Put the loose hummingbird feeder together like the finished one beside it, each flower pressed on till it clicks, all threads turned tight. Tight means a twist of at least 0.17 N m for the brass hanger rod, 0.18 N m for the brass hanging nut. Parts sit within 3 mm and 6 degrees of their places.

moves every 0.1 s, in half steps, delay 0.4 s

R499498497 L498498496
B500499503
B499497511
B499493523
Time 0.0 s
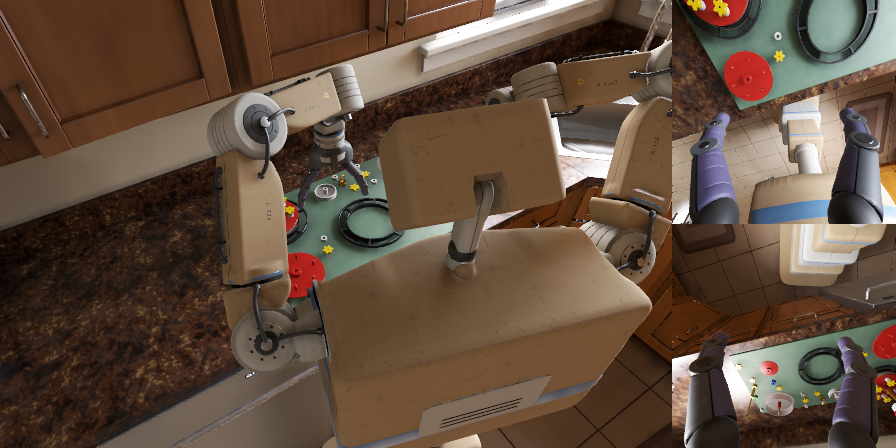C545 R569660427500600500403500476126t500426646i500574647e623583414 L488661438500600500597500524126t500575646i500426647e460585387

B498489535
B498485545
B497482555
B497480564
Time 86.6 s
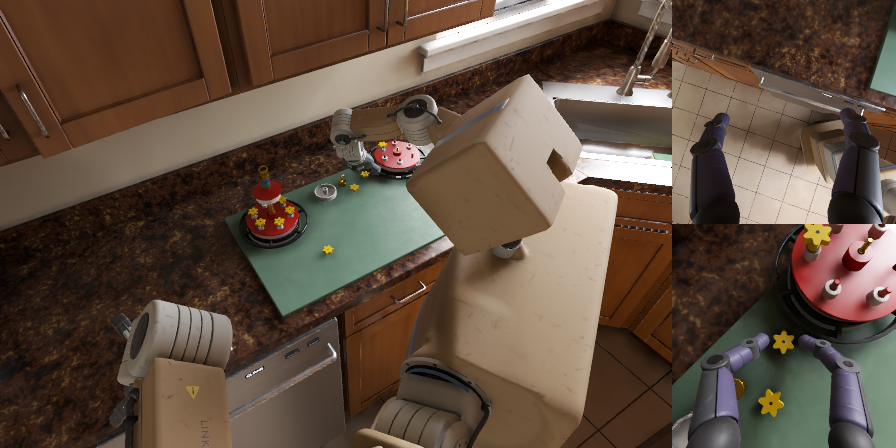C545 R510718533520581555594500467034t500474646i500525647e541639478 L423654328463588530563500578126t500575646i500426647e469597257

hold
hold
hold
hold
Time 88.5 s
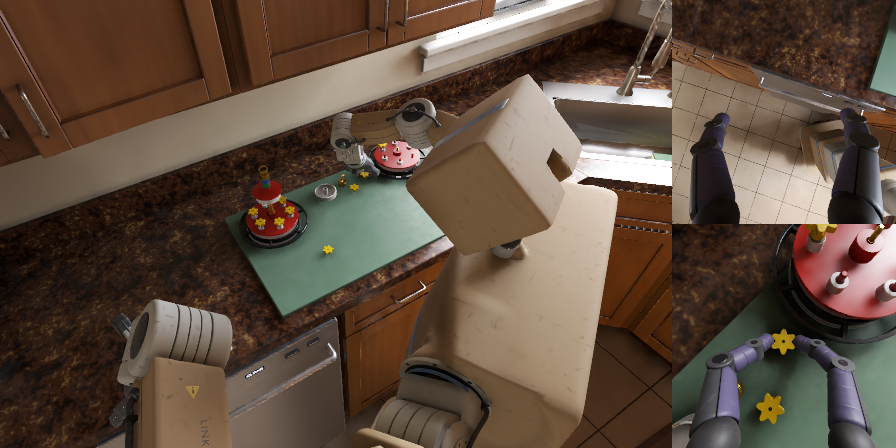C545 R510721533520581555594500467022t500480645i500518646e540641477 L423654328463588530563500578126t500575646i500426647e469597257

R563426534500506500500e545446526
R581432544500508500500e556448528
R586442547500508500500
R591454550498508499500
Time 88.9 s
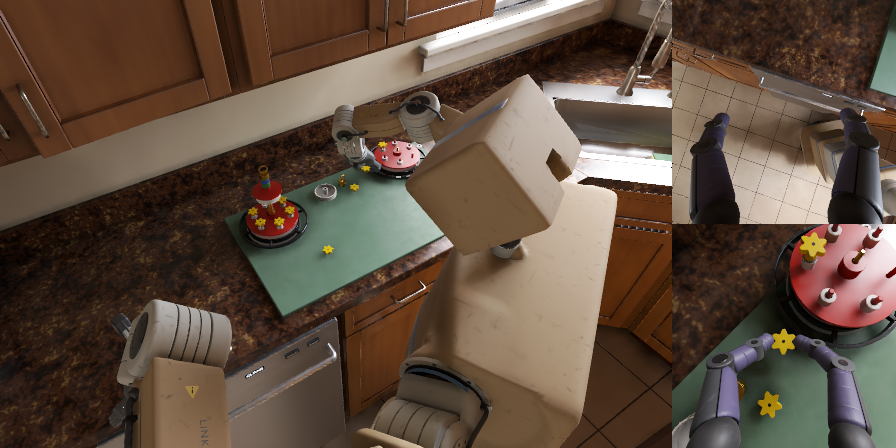C545 R511714534519581555594500467022t500480645i500518646e542637479 L423654328463588530563500578126t500575646i500426647e469597257

R593464554500508500500
R592484553500508500500
R588502551501508498500
R566516538
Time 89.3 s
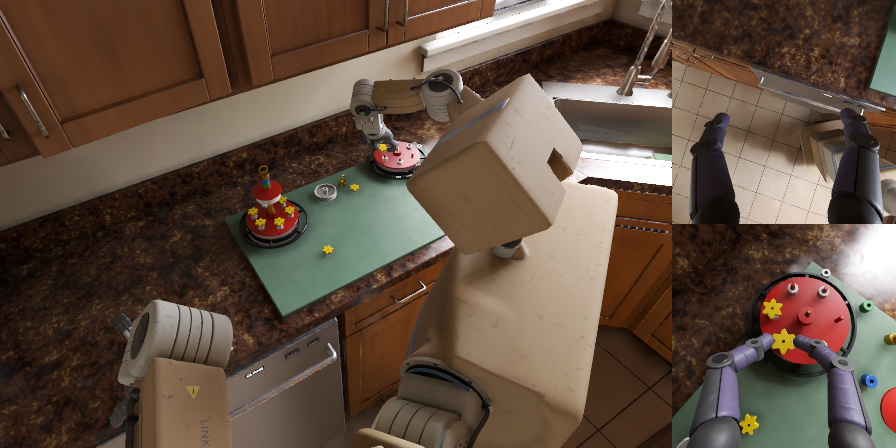C545 R529700545523581554592500461022t500480645i500518646e558626486 L423654328463588530563500578126t500575646i500426647e469597257

R543524522
R518516508502502501500
hold
hold
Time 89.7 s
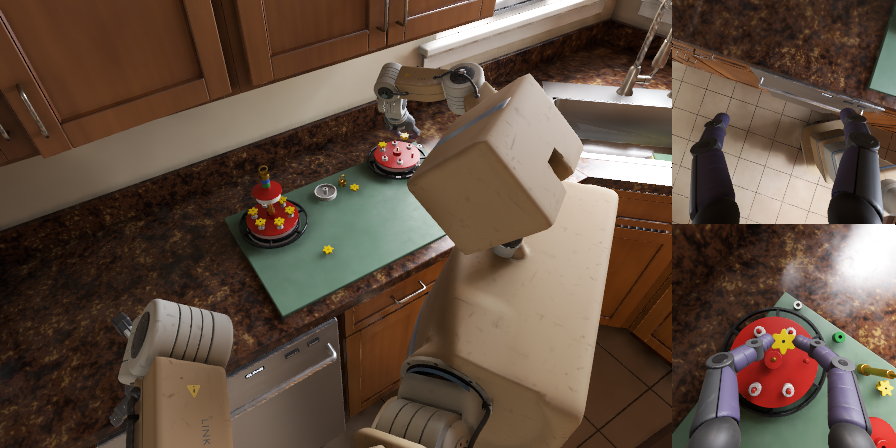C545 R545700555526581553590500457022t500480645i500518646e567626489 L424654328463588530563500578126t500575646i500426647e469597257

hold
hold
hold
R500496496
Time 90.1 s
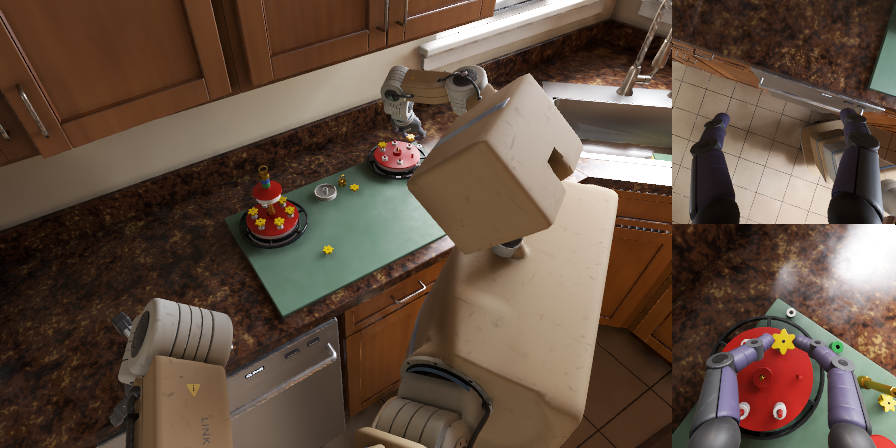C545 R548703557526581553590500456022t500480645i500518646e569628490 L423654328463588530563500578126t500575646i500426647e469597257

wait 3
R499508497500498500500
R499520497
R499524497500498500500
R502518497
R502508497
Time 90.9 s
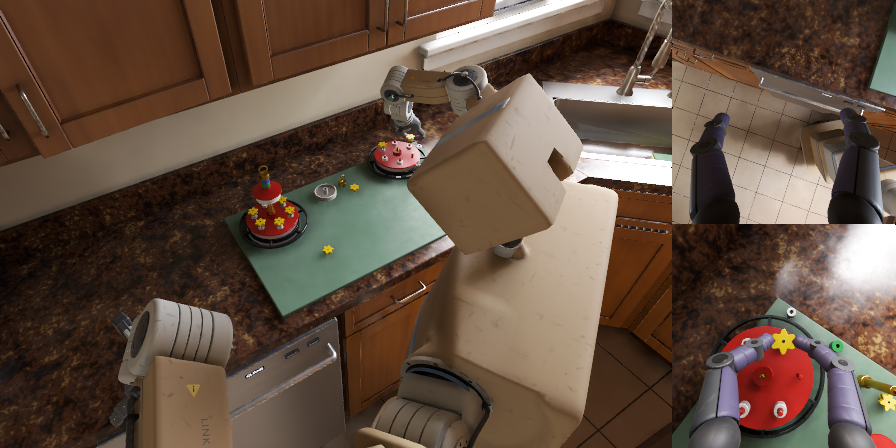C545 R548703557526581553590500456022t500480645i500518646e569629490 L423654328463588530563500578126t500575646i500426647e469597257

hold
hold
hold
Rt500505499i500492498
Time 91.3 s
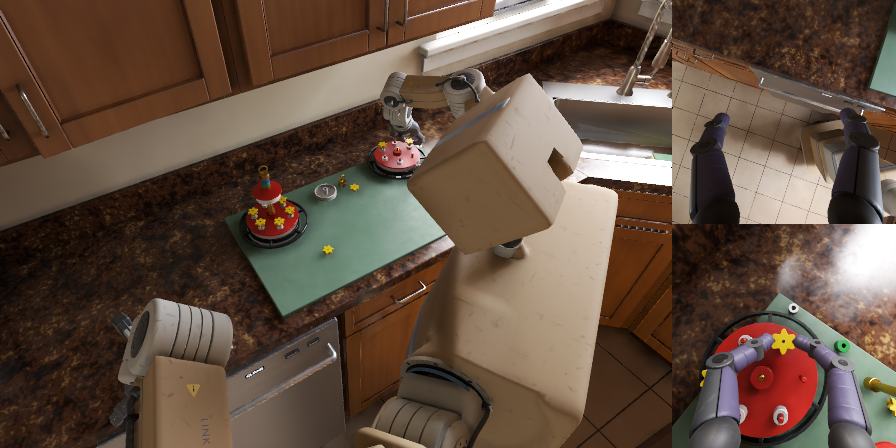C545 R547707557525581553590500457022t500480645i500518646e569631490 L423654328463588530563500578126t500575646i500426647e469597257

Rt500499500i500499500
Rt500498500i500502500
Rt500496500i500504500
hold
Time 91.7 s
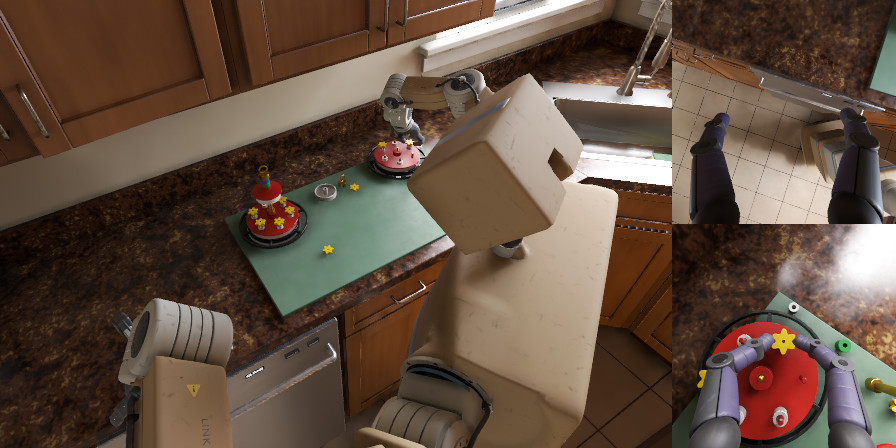C545 R547708557525581553590500457022t500480645i500518646e569631490 L423654328463588530563500578126t500575646i500426647e469597257

Ri500503500
Rt500499500i500503500
Rt500499500
Rt500499500i500502500
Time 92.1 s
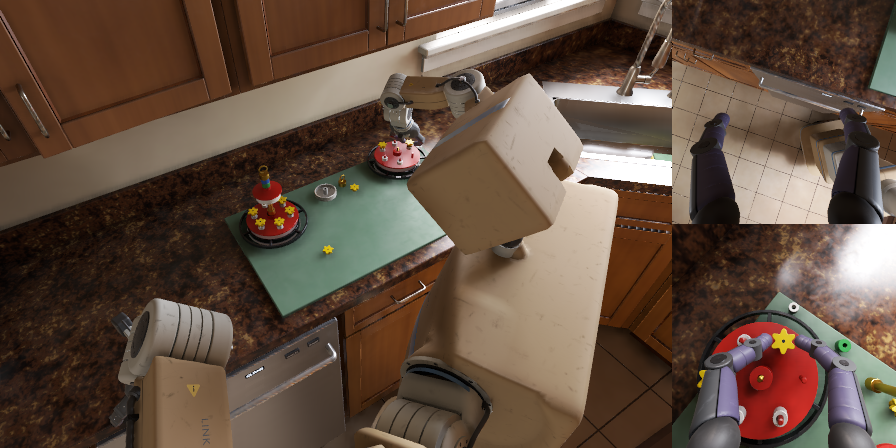C545 R547708557525581553590500457027t500477646i500521646e569631490 L423654328463588530563500578126t500575646i500426647e469597257

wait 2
R493472492500498500500
R483452481497496501500
R455454458496488502500
R432476438495482501500
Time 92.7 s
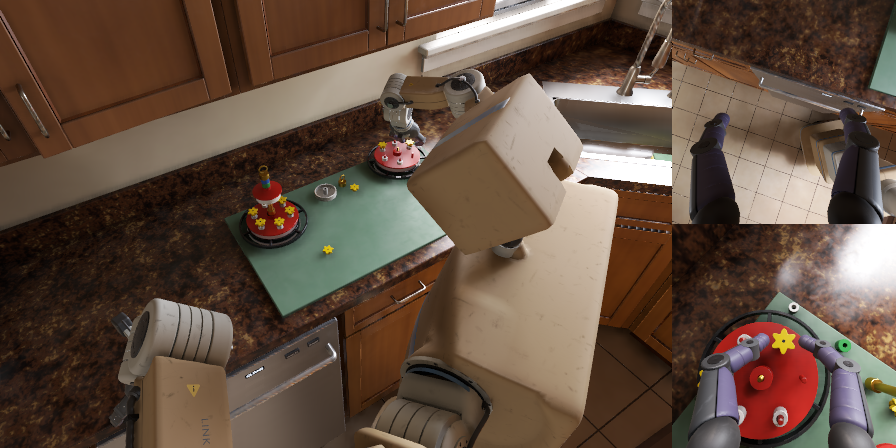C545 R547708557525581553590500457034t500475646i500525646e569631490 L423654328463588530563500578126t500575646i500426647e469597257

R418496427495478501500
R416510426493478500500e461490487
R416514426492476502500e452490486
R416514426492476502500
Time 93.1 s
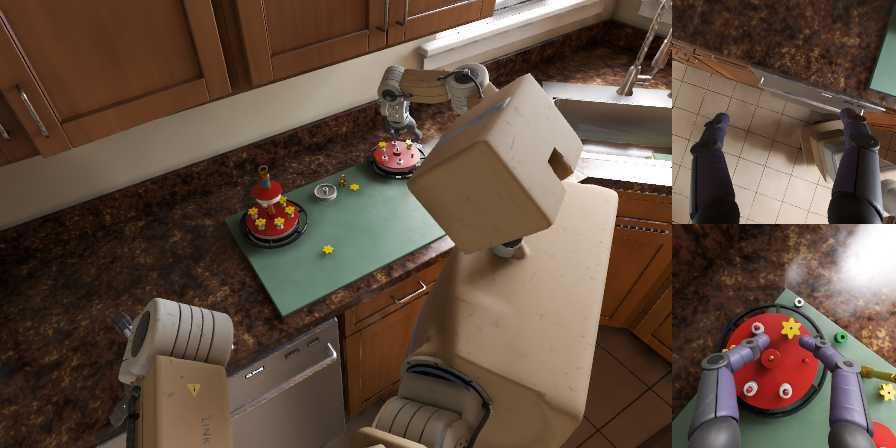C545 R541701551521582553593500462034t500474646i500525646e569627490 L424654328463588529563500578126t500575646i500426647e469597257

R415514423492478502500
R419518425492478502500e448500479
R419526428492478502500e443498474
R429534436492478502500
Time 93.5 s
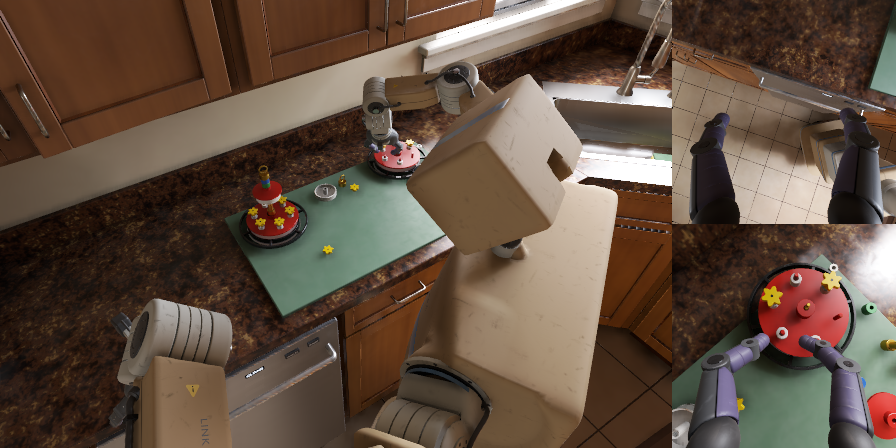C545 R521704535511585552598500480034t500474646i500525646e561625487 L423654328463588529563500578126t500575646i500426647e469597257

R452540456495484501500
R475540476
R492524491497496501500
hold
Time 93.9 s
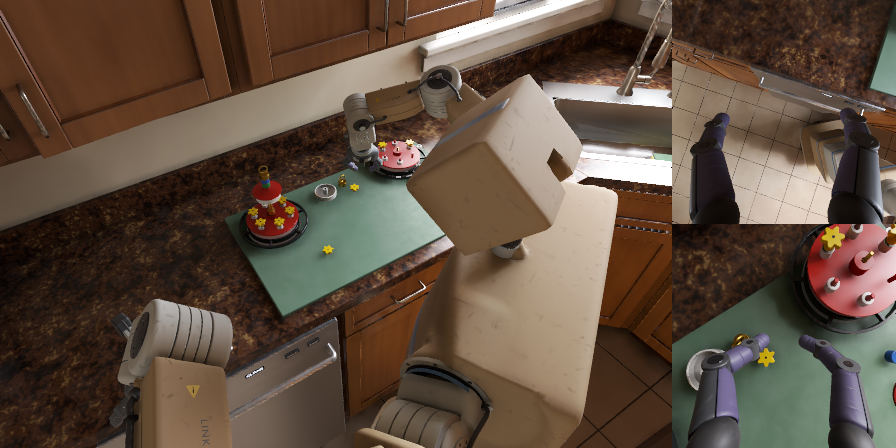C545 R504709520503588548600500495034t500474646i500525646e550625483 L423654328463588530563500578126t500575646i500426647e469597257

hold
hold
hold
hold
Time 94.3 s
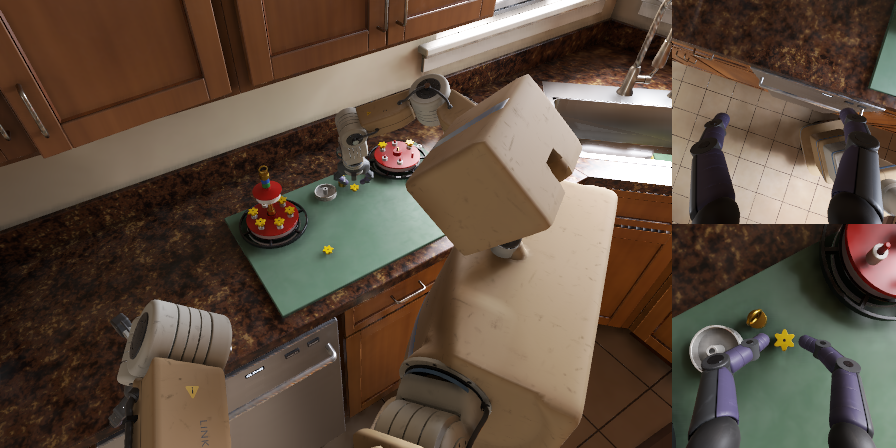C545 R501715517501588547600499500034t500474646i500525646e547628481 L423654328463588530563500578126t500575646i500426647e469597257

R503498502
hold
hold
R504498500
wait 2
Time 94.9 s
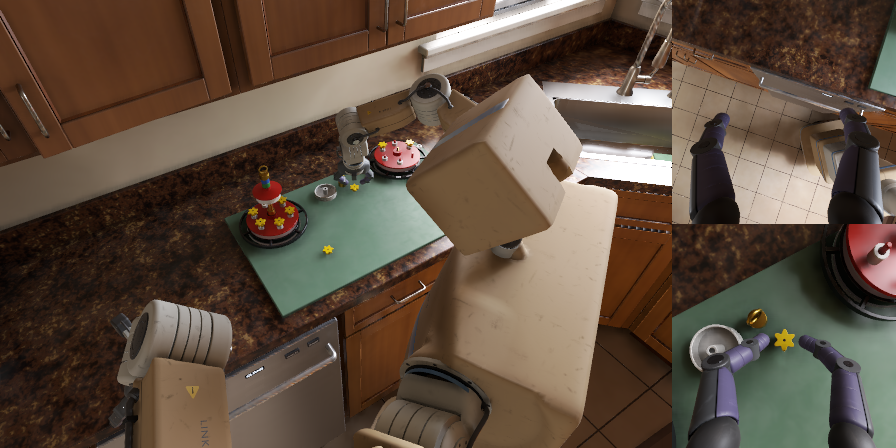C545 R501715517500589547600500500034t500474646i500525646e547628482 L423654328463588530563500578126t500575646i500426647e469597257

R502508497502502501500
R502520497
R504526498
R503522499
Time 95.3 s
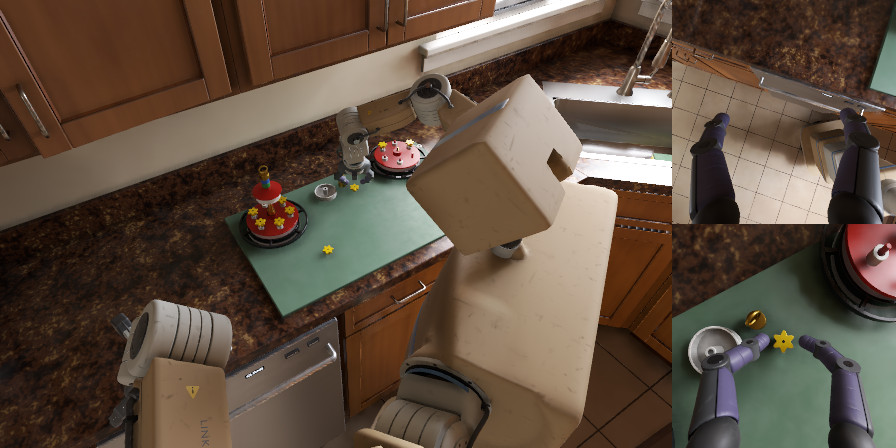C545 R501715517500589547600500500034t500474646i500525646e547628482 L423654328463588530563500578126t500575646i500426647e469597257

R503512499
hold
hold
Rt500504500i500495500
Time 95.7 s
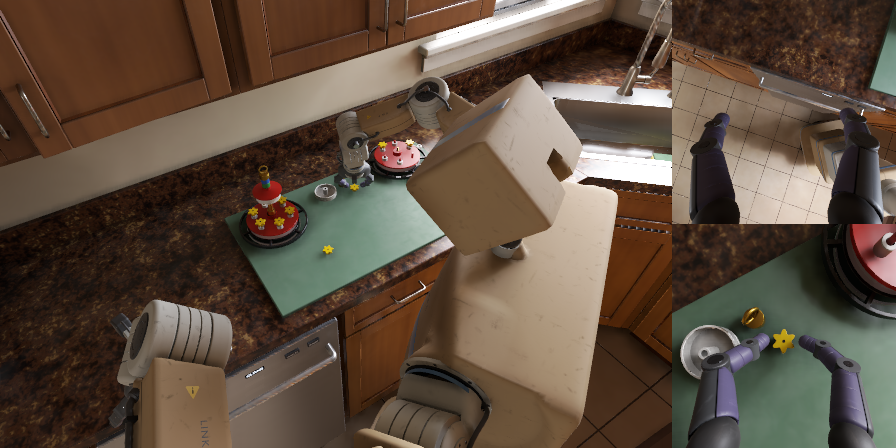C545 R501719517501588547600500498034t500474646i500525646e547630481 L423654328463588530563500578126t500575646i500426647e469597257

hold
Rt500504500
Rt500504500i500495500
Rt500504500i500495500
Rt500501500i500499500
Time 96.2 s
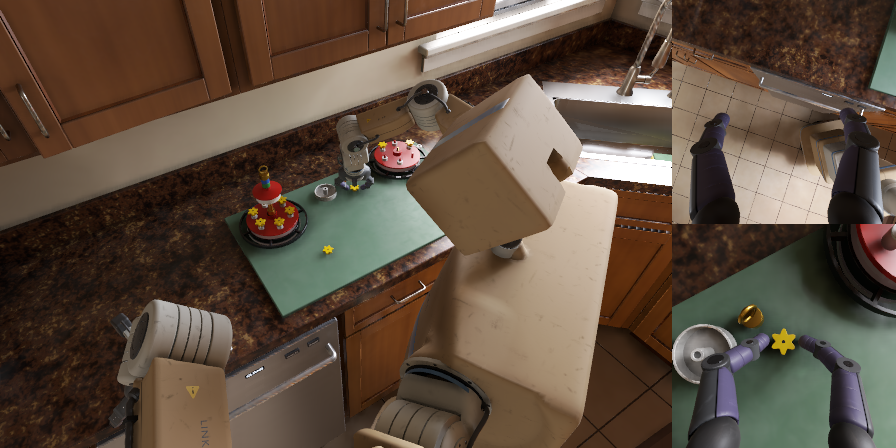C545 R501721517501588547600500499031t500476646i500523646e546632481 L423654328463588530563500578126t500575646i500426647e469597257

Rt500504499i500493498
Rt500508497i500487495
Rt500511496i500483494
Ri500485494
Rt500511496i500484494
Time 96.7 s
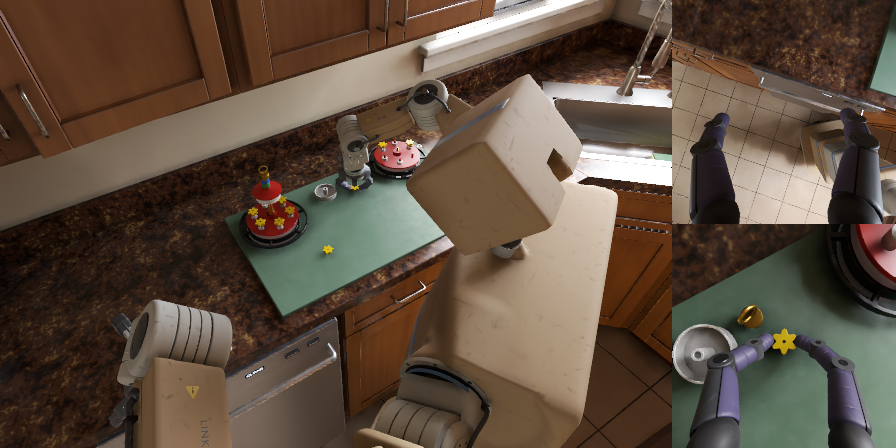C545 R501721517501588547600500499025t500479646i500520647e546632481 L423654328463588530563500578126t500575646i500426647e469597257

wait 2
R513472505500494500500
R530448513500488500500
R562440529500474500500
R591452543498460499500
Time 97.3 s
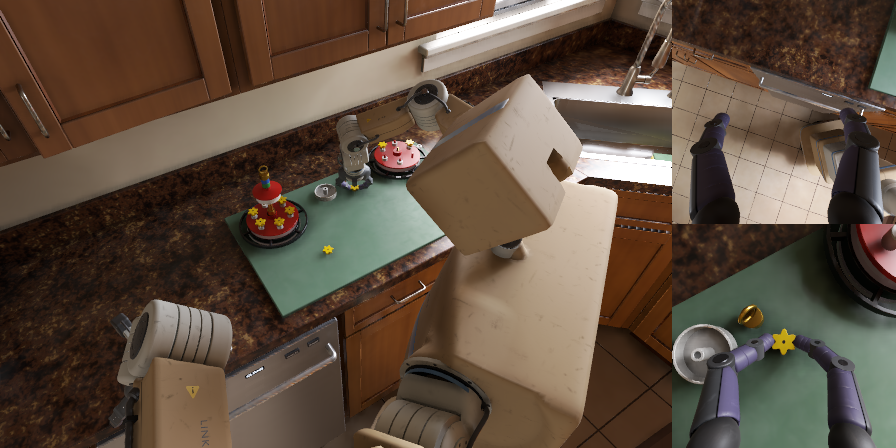C545 R501721517501588547600500499022t500480646i500519646e546632481 L423654328463588530563500578126t500575646i500426647e469597257

R608456553498452499500e667492539
R611458555500450500500e674510522
R610456554500452500500
R601460549500454500500
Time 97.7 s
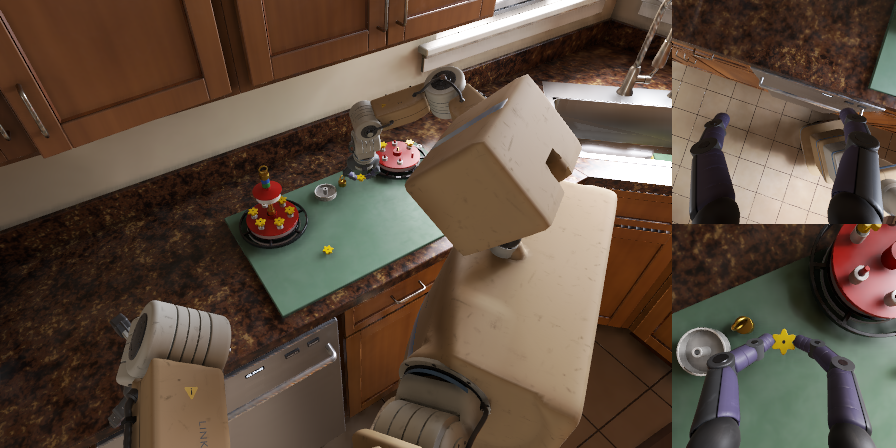C545 R511711523493588547599500516022t500480646i500519646e564625488 L423654328463588530563500578126t500575646i500426647e469597257

R577478535500466500500
R550496522500478500500
R523502511501488498500
R508500502
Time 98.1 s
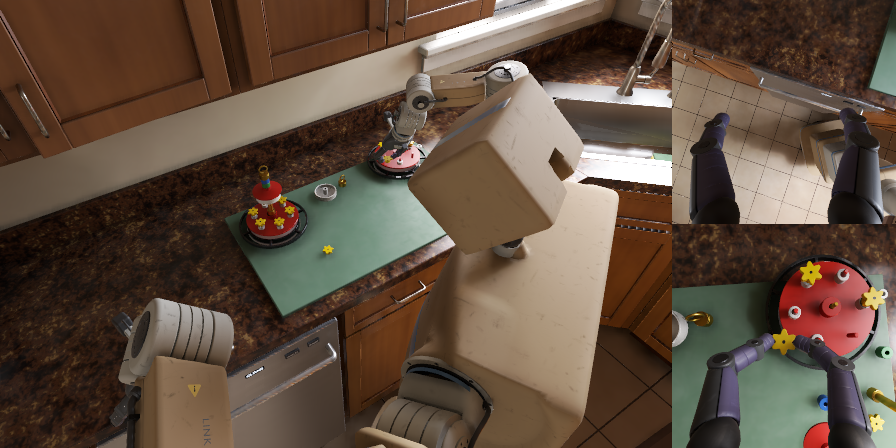C545 R532703534477588541588500548022t500480646i500519646e598629490 L424654328463588530563500578126t500575646i500426647e469597257

hold
hold
hold
hold
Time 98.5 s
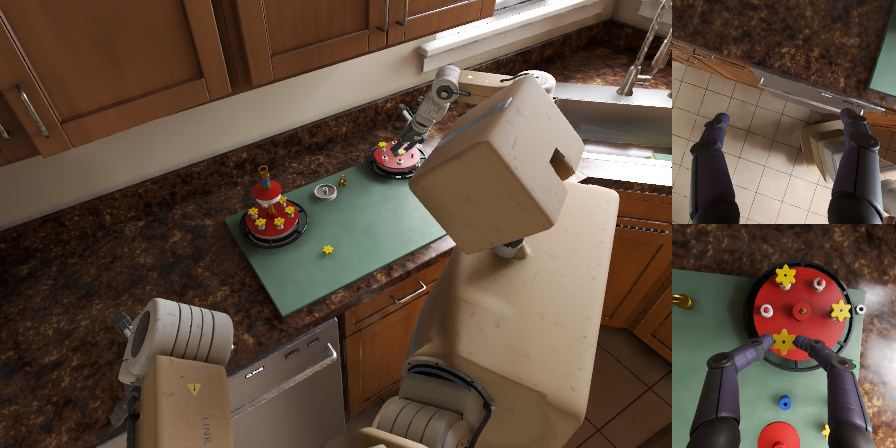C545 R538703537473588539582500557022t500480646i500519646e606632489 L423654328463588530563500578126t500575646i500426647e468597257

hold
R500496496
hold
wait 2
R499508497
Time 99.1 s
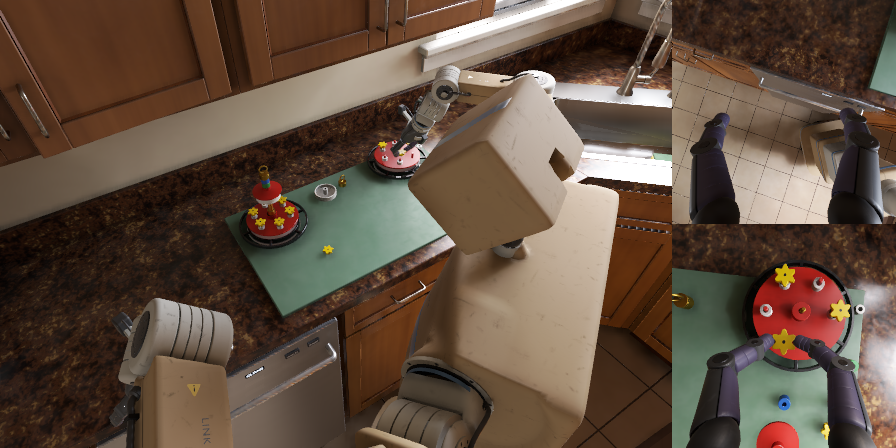C545 R539703537473588539582500557022t500480646i500519646e606632489 L424654328463588530563500578126t500575646i500426647e468597257

R498520499
R501524498
R501518498
hold
hold
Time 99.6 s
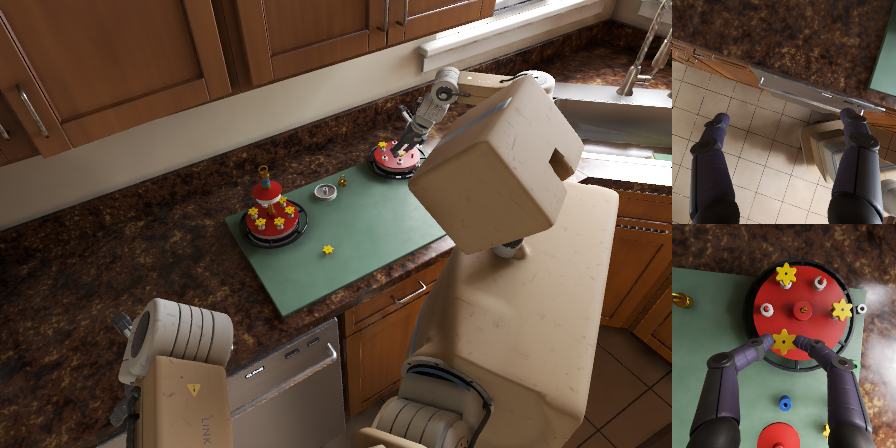C545 R538704537474588539582500557022t500480646i500519646e606632489 L424654328463588530563500578126t500575646i500426647e468597257

hold
Rt500506498i500492497
Rt500499500i500499500
R501498498t500498500i500502500
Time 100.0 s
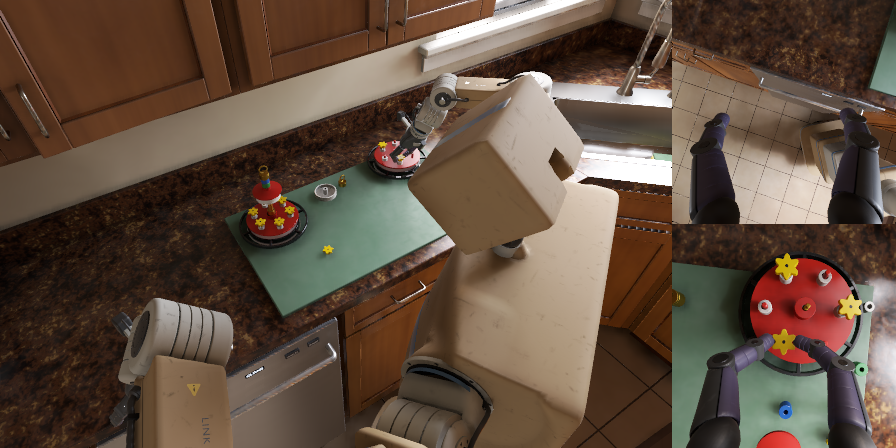C545 R538708537474588539582500557022t500480646i500519646e605633489 L424654328463588530563500578126t500575646i500426647e468597257

Rt500496500i500504500
Rt500496500i500504500
hold
Ri500503500
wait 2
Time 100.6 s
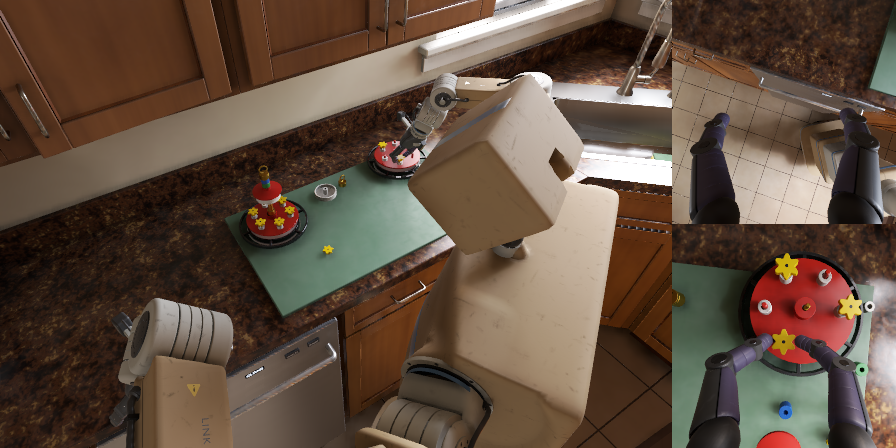C545 R538708537474588539582500557026t500478646i500521646e605633489 L424654328463588530563500578126t500575646i500426647e468597257

hold
R502482497t500499500
R502470497
R502466497
R501470498
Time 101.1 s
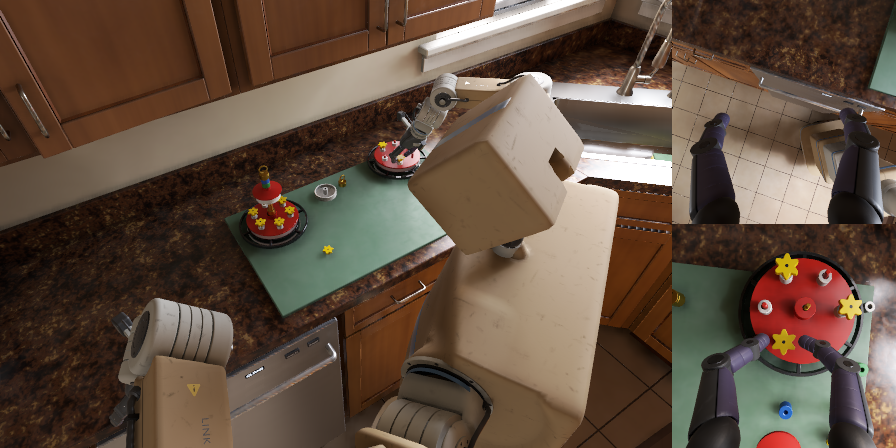C545 R538708537473588539582500557034t500475646i500525646e605633489 L424654328463588530563500578126t500575646i500426647e468597257

hold
R499490497
hold
hold
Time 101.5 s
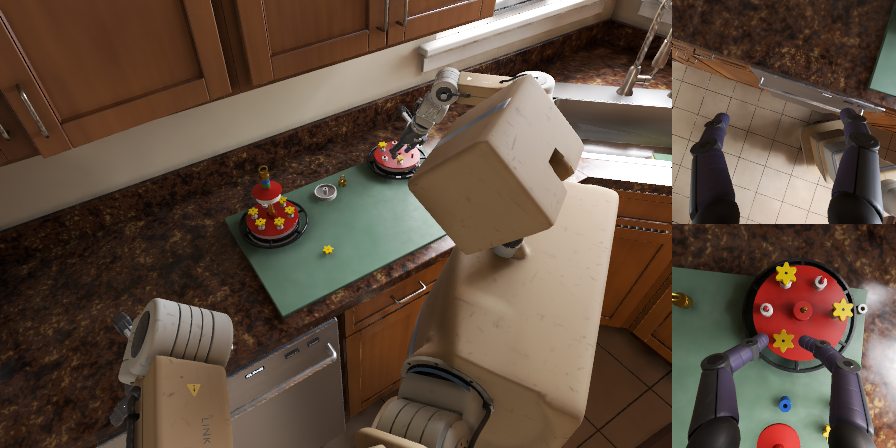C545 R538703537473588539582500557035t500474646i500525646e606632489 L424654328463588530563500578126t500575646i500426647e468597257

Ri500501500
Rt500488502i500512502
Rt500461501i500538501
Rt500442492i500560492
Rt500441481i500561483
Rt500459479i500546480
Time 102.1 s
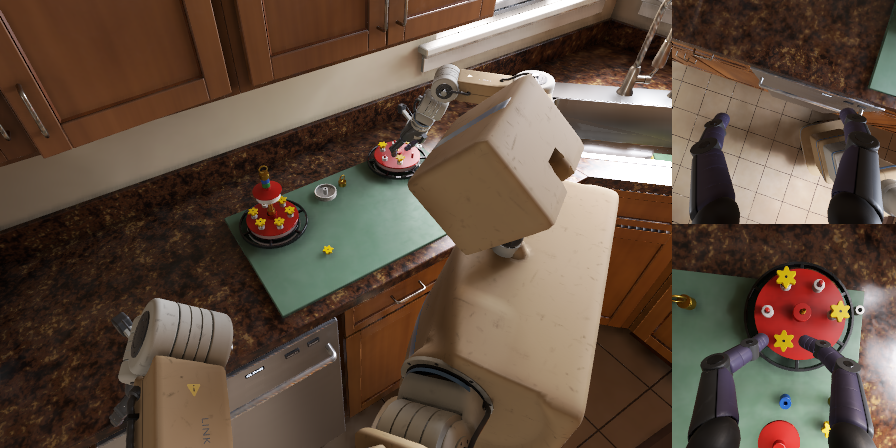C545 R538702537473588539582500557035t500474646i500525647e605632489 L424654328463588530563500578126t500575646i500426647e468597257

Ri500525485
hold
Rt500497496
Rt500499498
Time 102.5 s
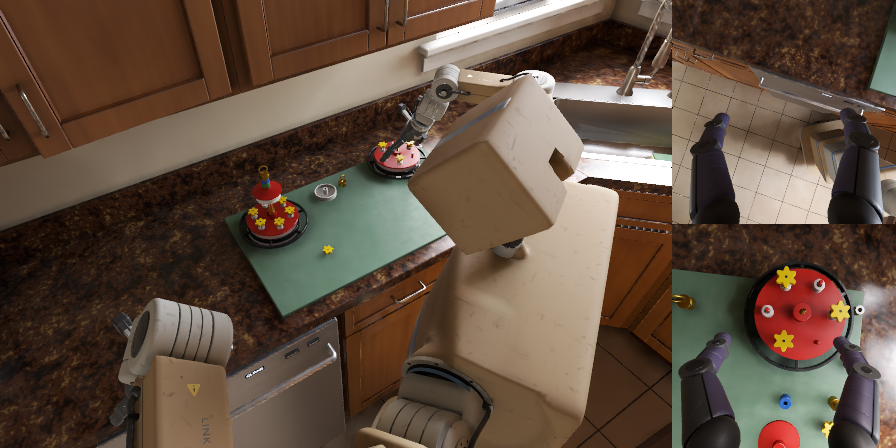C545 R538702537473588539582500557126t500412637i500585640e605632489 L424654328463588530563500578126t500575646i500426647e468597257

R500500504500506500500t500509507i500490506
R498510520500516500500t500511510i500487508
R498518536500528500500t500511509i500488507
R495526548500538500500i500496502
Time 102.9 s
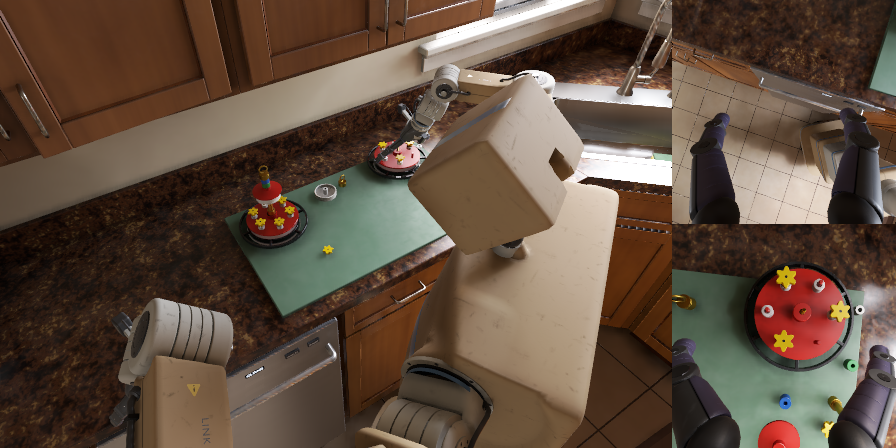C545 R538702537473588539582500557126t500399627i500602629e605632489 L424654328463588530563500578126t500575646i500426647e468597257

R494526550500542500500i500498501
R497522542502534501500i500498501
R498512527502522501500
R500504512502512501500
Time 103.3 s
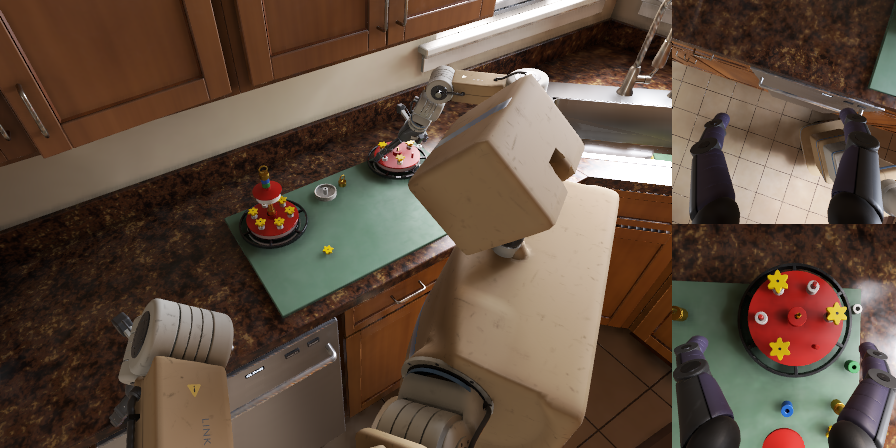C545 R538705542479588542589500545126t500410637i500590636e598630490 L424654328463588530563500578126t500575646i500426647e468597257

Ri500499501
hold
hold
R502510497
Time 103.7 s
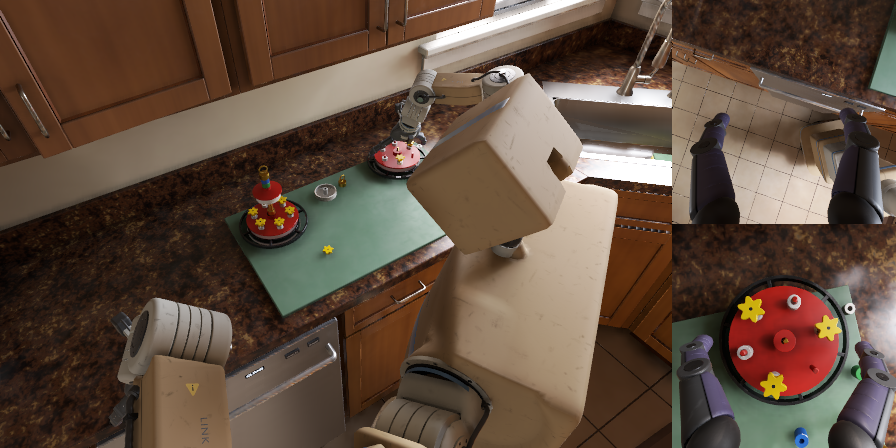C545 R537710551488589545597500525126t500412637i500589637e589630492 L423654328463588529563500578126t500575646i500426647e469597257

R502524497
R504530498
R501526498500500500500
R501514498
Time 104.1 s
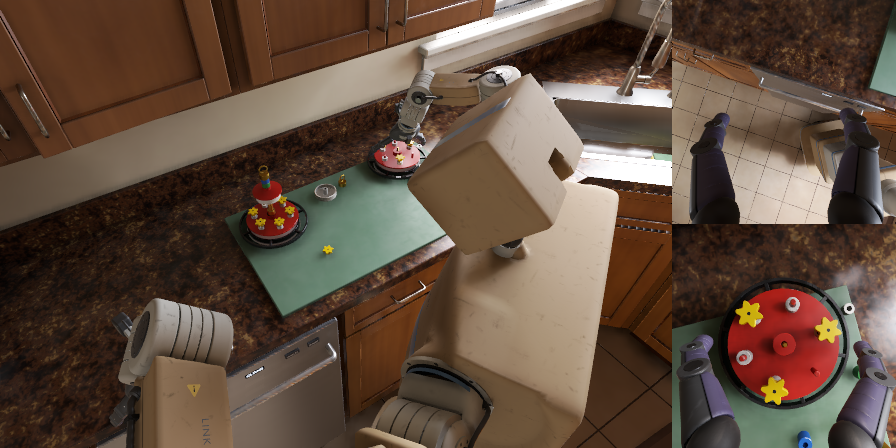C545 R537710551488588546597501524126t500412637i500588638e589630492 L424654328463588530563500578126t500575646i500426647e469597257

hold
R502496497
hold
Rt500504503i500495503
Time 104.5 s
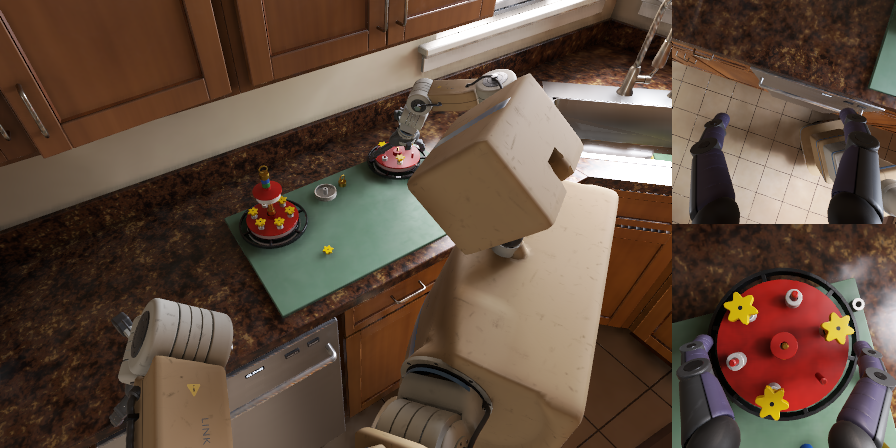C545 R537716551489588545597500524126t500412637i500588638e587632492 L423654328463588530563500578126t500575646i500426647e469597257

hold
Rt500505503i500496503
Rt500505503i500497503
Ri500497503
